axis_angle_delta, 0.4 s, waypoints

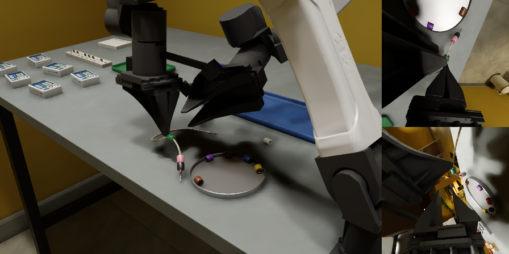R 371 265 85, -21 94 -26, -19 -29 -94, 26. L 408 289 57, -3 15 -99, 9 99 14, 0. Camera -32 698 358, 61 -65 -45, -75 -66 -5

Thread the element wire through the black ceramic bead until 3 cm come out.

right position: -0.3 -4.2 2.0; rotation: -0.27 -0.25 -0.93 0.6; gripper: 3.3
left position: 0.8 -0.6 -1.6; rotation: -0.06 -1.00 0.07 0.8
